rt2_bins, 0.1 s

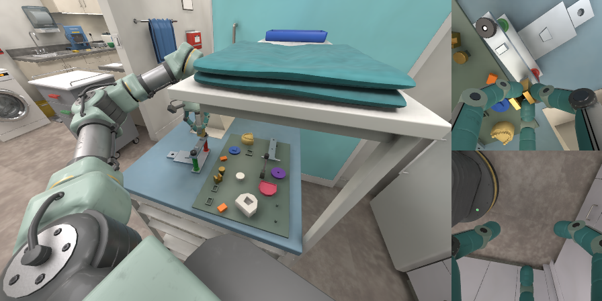R 234 -440 57, 0 0 -100, -3 -100 0, 70, tips 0 -43 147, 38 22 147, -37 21 147. L 463 428 152, 0 -2 -100, -32 95 -2, 12, tips 0 13 144, 13 -6 145, -13 -6 145. Base. Head 34 40. Camera 94 48 480, 63 43 -65, 56 -83 0

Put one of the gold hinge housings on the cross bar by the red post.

0 128 128 128 128 128 128 129 128 128 128 128 128 128 128 128 128 128 128 127 127 128 128 255 128 128 129 127 127 128 129 127 128 128 128 128 128 128
